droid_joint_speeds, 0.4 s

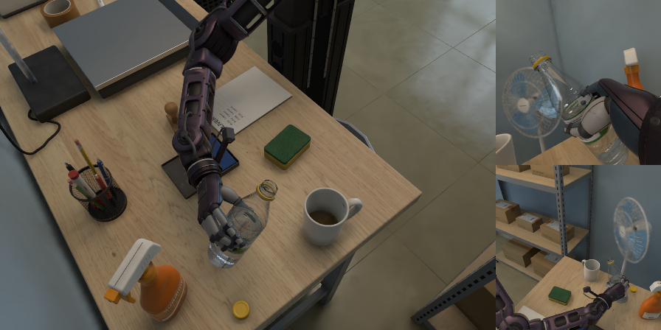R joints -29 47 42 75 -28 26 132, 382 -601 1014, 88 28 -38, 45 -75 49, 53, tips 13 12 105, 17 82 106, 3 72 105, -11 72 102, -23 75 92. Torso joints 737. Camera 614 -729 1601, -47 29 -83, 59 80 -6

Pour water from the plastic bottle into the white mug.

[-0.05, -0.06, 0.10, 0.15, -0.28, -0.19, -0.45, 0.54, 0.000, 0.000, 0.000, 0.000, 0.000, 0.000, 0.000, 0.000, 0.000, 0.000, 0.000, 0.000, 0.000, 0.000, 0.000, 0.000]
